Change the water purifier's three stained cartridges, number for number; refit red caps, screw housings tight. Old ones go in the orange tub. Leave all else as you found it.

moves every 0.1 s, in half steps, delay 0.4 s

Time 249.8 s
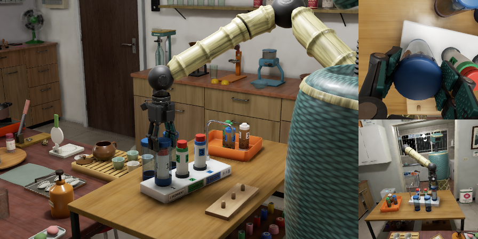C516 R483628620499600500583501555060e590518640

R502500498500608498500
R502500498501606496500
R500500500501580496500
R500498500501536496500
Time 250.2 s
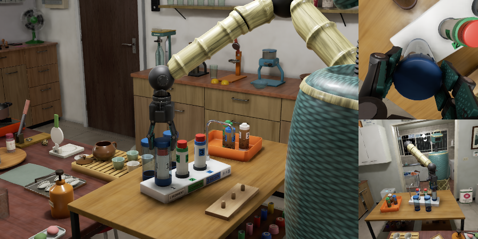C516 R483628620499600499597501478060e587509631

hold
hold
R500498500498500498510
hold
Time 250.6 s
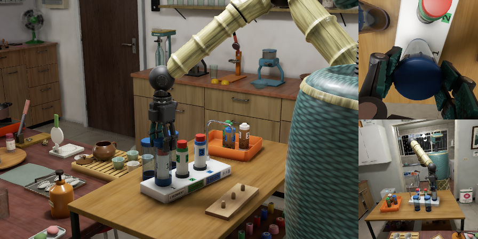C516 R484628620499600500564501423060e581500619

hold
hold
hold
hold
R500502500500488500500
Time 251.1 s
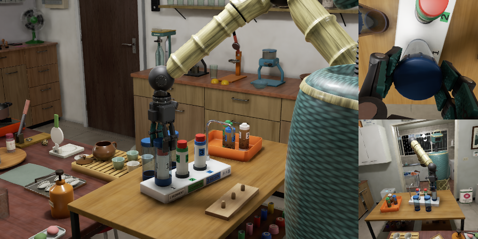C516 R484628620500600501563501422060e581499617

R500502498500450500500
R500500498498412500500
R500500500498396500500
R500502502500394500500
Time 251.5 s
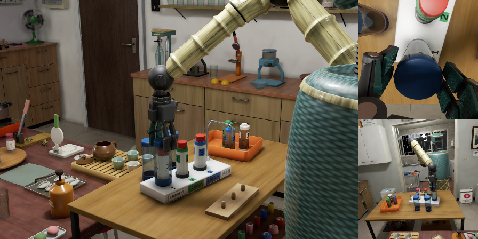C516 R484628620500600500564500423070e581499618

R500500498500394502500e521542549
R500500498500394502500
R500500498500392500500
R500500500498394500500
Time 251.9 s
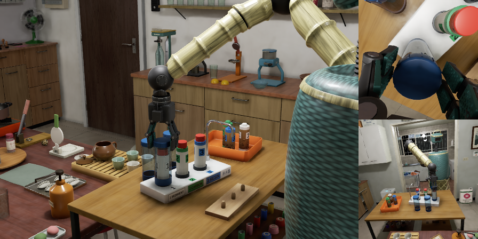C516 R484628620500600500597500477070e585506628

R500500500498394500500
R500500500500394500500
R500500498500392500500
R500500498500394500500
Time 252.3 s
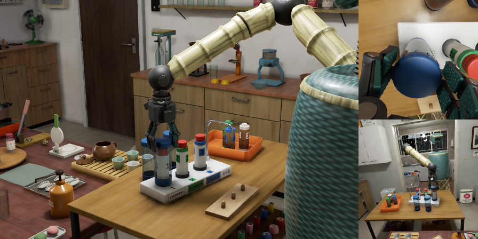C516 R484628620500600500583500556070e589516638

R500502500498394500500
R500502500498392500500
R500500500500392502500
R500500498500394502500
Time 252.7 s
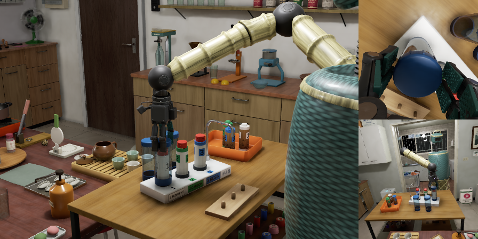C516 R484628620500600500517500598070e592526646

R500500498500396500500
R498498500500398500500
R498500500498400500500
R500500500498400500500
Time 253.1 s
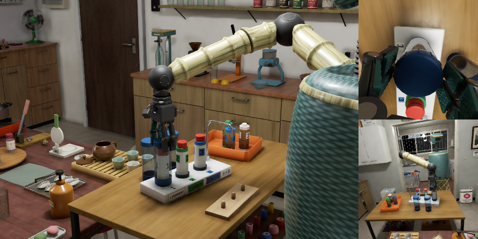C516 R484628620500600500440500580070e595535651

R500500498500398500500
R500500498500400500500
R500500498500400500500
R500500500500400500500
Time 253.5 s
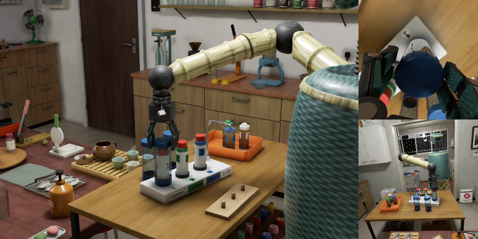C516 R484627620500600499401500515070e596542655

R500500500500398500500
R500500500500398500500
R500498500500398500500
R500500498498400500500
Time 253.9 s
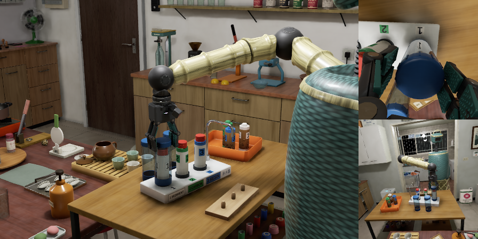C516 R484627620500600500419500442070e596548657

R500500498498422500500
R500500500500462500500
hold
hold
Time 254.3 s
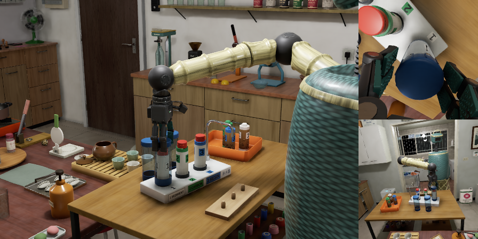C516 R484627620500600500482500402070e597553659

R498500498500500500460
R500500500500500500460
R500500500500500500460
R500500502500500500490
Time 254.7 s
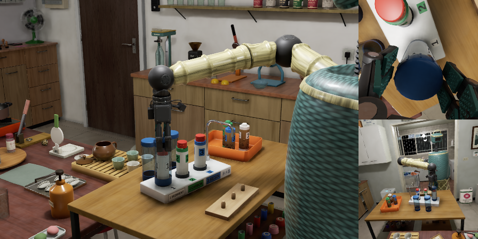C516 R484627620500600500509500400070e597555659

R500500502500524500490
R500500500502566500490
R500500502502594500500
R500502502502602500500
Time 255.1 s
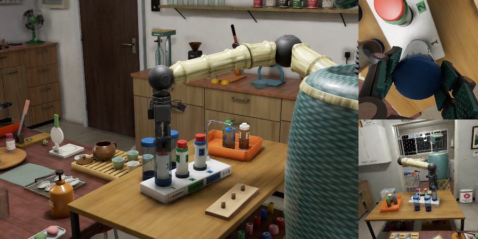C516 R484627620500600500509500400060e597555659

R500502502502604498500
R499500504502604498500
R501500504502604498500
R501502504502606498500
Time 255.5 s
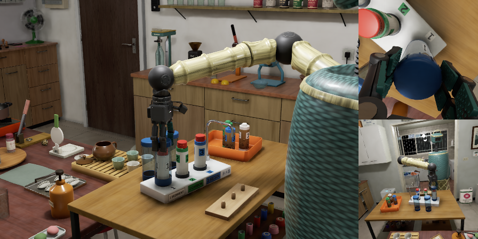C516 R484627620500600499459499409060e597552659

R501502504502602498500
R503502505503604496500
R503502505501604496500
R503502505501604496500e494476489
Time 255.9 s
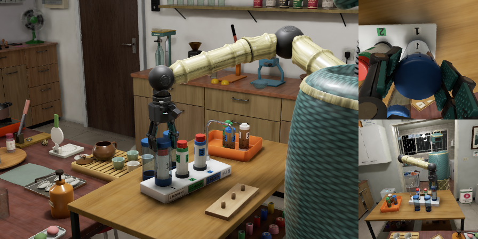C516 R483627619499600499407499464060e596547657

R505502505501602496500
R505502505501604496500
R505502505501606496500
R506500503501606496500
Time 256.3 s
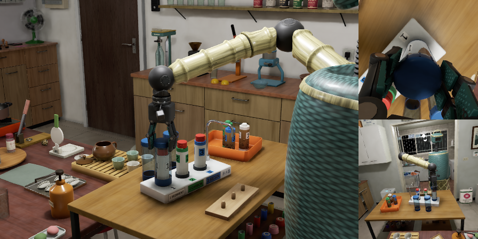C516 R483628619499600500408499539060e596540654

R507500503498606498500
R507500503498610498500
R506500501500608498500
R506500501500610498500
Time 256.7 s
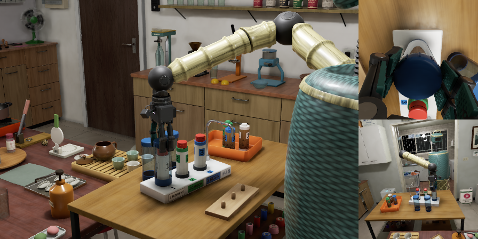C516 R483628620499600500463499593060e594534651

R506500501500608498500
R506500501500608498500
R506500501500610498500e484450458
R504500499500610498500
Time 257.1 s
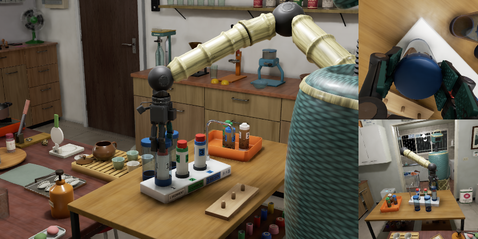C516 R483628620499600500542500591060e592526646

R504500499500608498500
R504500499500610498500
R504500499500610498500
R502500498501608496500e470450435
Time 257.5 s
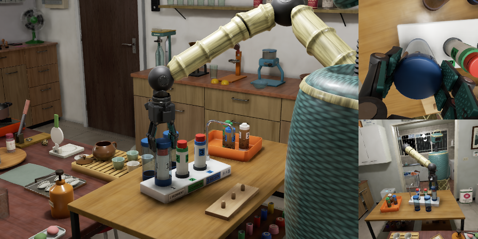C516 R483628620499600500595501532060e590516639

R502500500501606496500
R502498500501572496500
R502498500501528496500
hold
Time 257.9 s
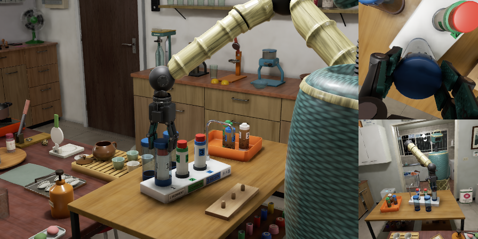C516 R483628620499600499588501452060e586507629

hold
R500498500500500498511
hold
hold
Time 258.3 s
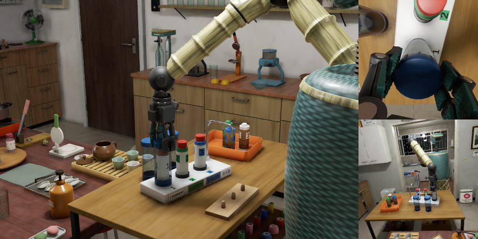C516 R484628620499600500560501420060e581500619

hold
R500502500500484500500
R500500500500442500500
R502500500500406500500
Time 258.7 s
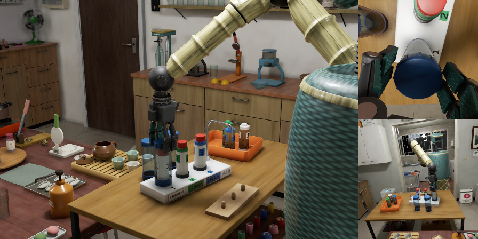C516 R484628620500600500560500420071e581500619

R502500502498392500500
R500502500498394500500
R498500498500394500500
R498500498500392500500
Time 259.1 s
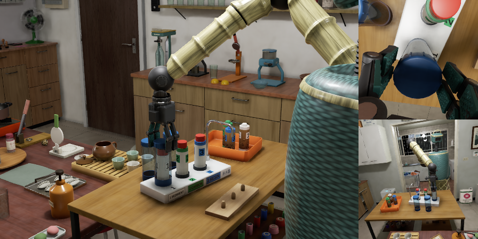C516 R484628620500600500581500441071e582502622

R500500498500394500500
R502502500500394502500
R500500500498392500500
R500500500498394500500e511540529
